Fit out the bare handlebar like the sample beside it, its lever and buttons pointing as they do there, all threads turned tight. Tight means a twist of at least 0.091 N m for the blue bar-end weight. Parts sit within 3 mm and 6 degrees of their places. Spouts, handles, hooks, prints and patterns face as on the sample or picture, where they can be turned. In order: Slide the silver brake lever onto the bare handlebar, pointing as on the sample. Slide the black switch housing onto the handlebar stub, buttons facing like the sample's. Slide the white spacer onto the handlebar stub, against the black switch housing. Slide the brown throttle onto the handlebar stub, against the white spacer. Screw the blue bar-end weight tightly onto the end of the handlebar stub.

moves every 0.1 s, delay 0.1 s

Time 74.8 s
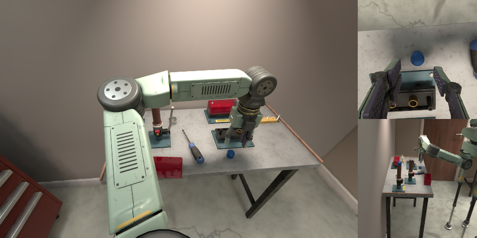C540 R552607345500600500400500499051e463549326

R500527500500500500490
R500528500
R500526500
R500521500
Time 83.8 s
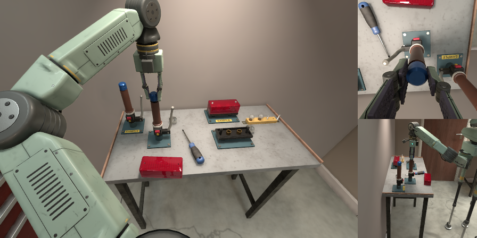C540 R474567368499600500402499519029e429542298

R501500499499555500500e500496497
R501500499499556500500
R501500499500556500500e499499498
R500500499499556500500e500499499
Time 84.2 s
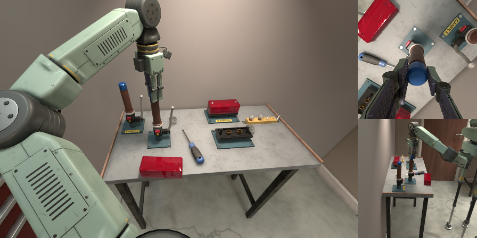C540 R474567368499600500448499585029e429542298

R500500499499557500500e500502501
R500500499499556500500e500500499
R500500499499557500500
R500500499499556500500e500499500
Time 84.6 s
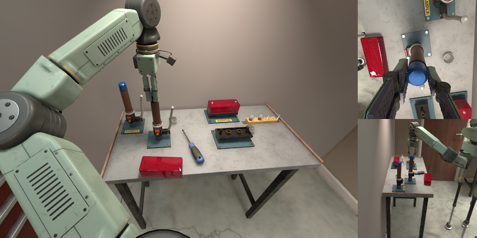C540 R474567368500600501529499596029e428543299

R500500499499555500500e500498499
R500500499499556501500e501495498
R500500499499557501500
R500500499500555501500e500504503
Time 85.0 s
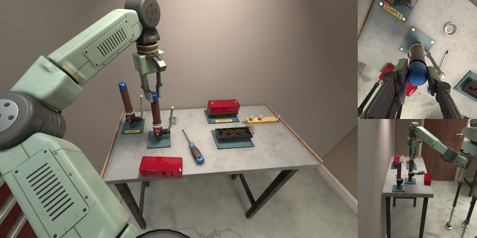C540 R474568368500600500586500552029e428542298

R500500499500557501500e501499500
R500500499500553501500
R500500500500533501500
R500500500500513501500
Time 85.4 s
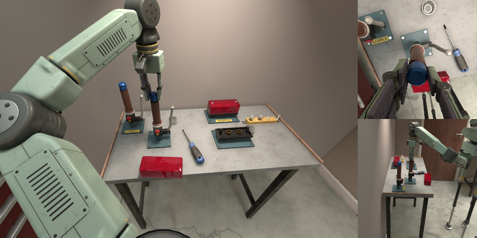C540 R474567368500600500595500468029e428544299

hold
hold
R500500500500497501510
R500500500500491501509
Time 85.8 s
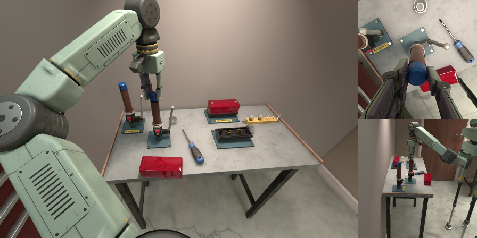C540 R474567368500600500593500464029e428544299

R500500500500474501500e501489494
R500500500500456501500
R500500499500447500500
R500500500500445500500
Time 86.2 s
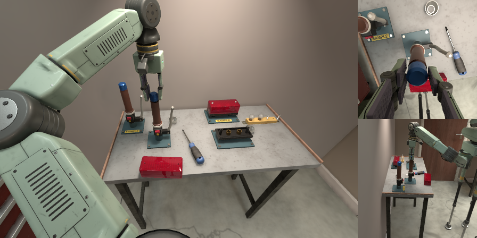C540 R474568368500600500599500510039e429539296

R500500500500445500500
R500499500500445500500
R500500500500445500500e502492495
R500500500500445500500
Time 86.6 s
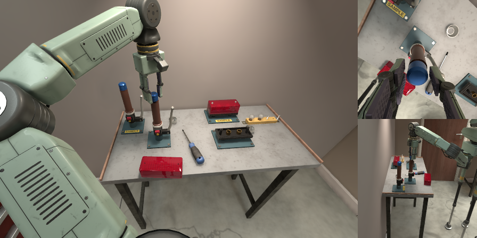C540 R474568368500600500560500580039e430534294

R500500501500446500500e500500500
R500499500501445500500e499500499
R500500500501445500500e499503501
R499500500500446500500e499501500
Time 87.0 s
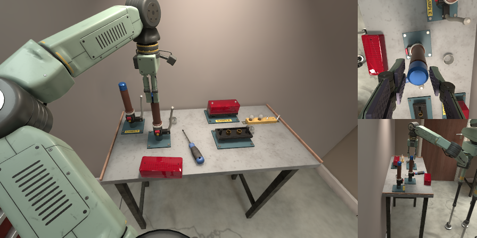C540 R474568368500600500484500599039e430533293

R500500500500445500500e499503502
R500500500500445500500e500500500
R500501500500446500500e500501500
R500500500500446500500e501498499
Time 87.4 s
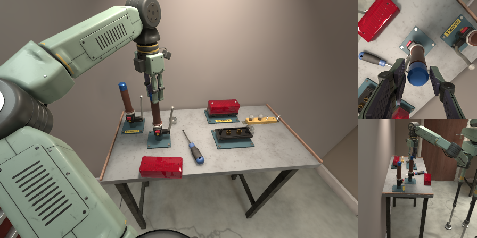C540 R474568368500600500417500556039e430534293

R500500500500446500500e500500500
R500500500500444500500e500499499
R500500500500444500500e499501500
R500500500500446500500e500499499
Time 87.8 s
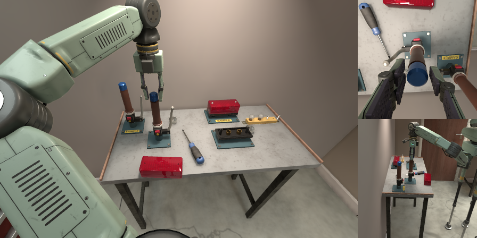C540 R474568368500600500403500477039e430533293

R500500500500446500500e500500500
R500500500500445500500e499503501
R500500500500445500500e500502501
R500500500500445500500e500501500
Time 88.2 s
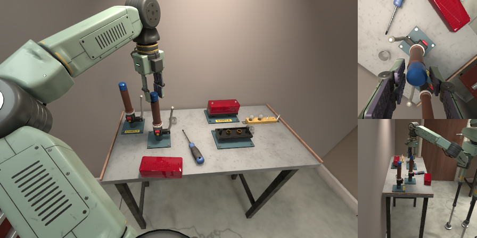C540 R474568368500600500449500414039e430534293

R500500500500445500500e500499499
R500500500500445500488
R500500500500445500500e502493496
R500499500500453500500e500499500
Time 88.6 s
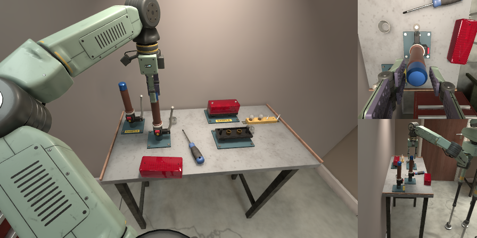C540 R474568368500600500528500404036e431531292

R500500500500490500500
R500500499500532500500
R500501499500553500500
R500501499500557500496
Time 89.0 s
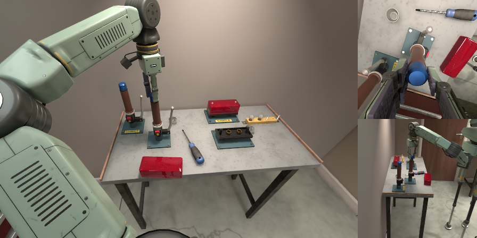C540 R474568368500600500525500403030e429536294

R500500500500558500500
R500500500500558500500
R500500499500558500500
R500500499500556500500e499508504
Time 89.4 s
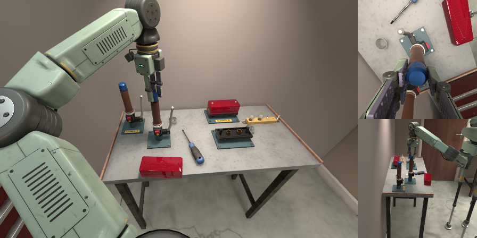C540 R474568368500600500443500418029e428542298

R501500499500556500500e500503502
R501500499500556500500e500498499
R501500499500557500500e500498499
R500501499500557500500e500497498
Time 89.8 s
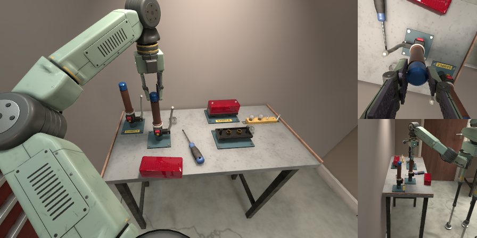C540 R474568368500600500403500476029e428542298

R501501499499557500500
R501501499499557500500e501499500
R501501499499557500500
R501501499500556500500e500499499
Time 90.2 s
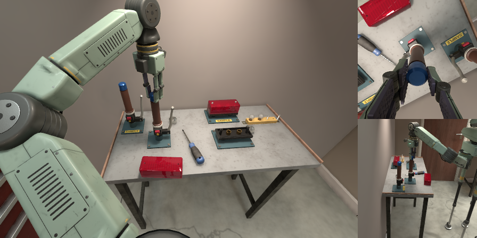C540 R474568368500600500424500564029e429542298

R501500499500557500500e500498499
R501500499500556500500e500501501
R501500499500557500500e500500500
R501500499500556500500e500499500
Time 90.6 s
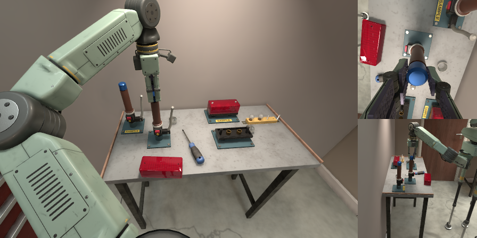C540 R474568368500600500496500600029e428542298

R500500499500557501500e500497498
R500500499500556501500
R500501499500557500500e500498499
R500501499499557500500
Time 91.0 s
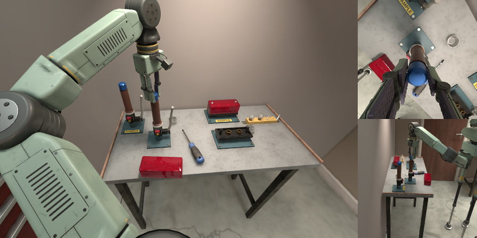C540 R474568368500600501572500570029e428542298

R500501499499557501500e501498500
R500501499499557500500e500499499
R500500499500556500500
R500500499500553501500
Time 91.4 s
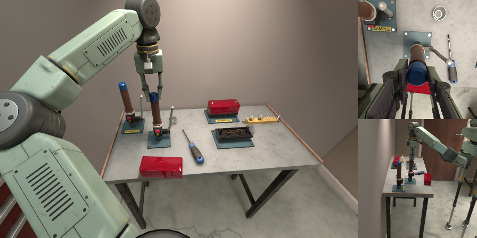C540 R474568368500600500600500493029e428543299

R500500499500534501500
hold
hold
hold
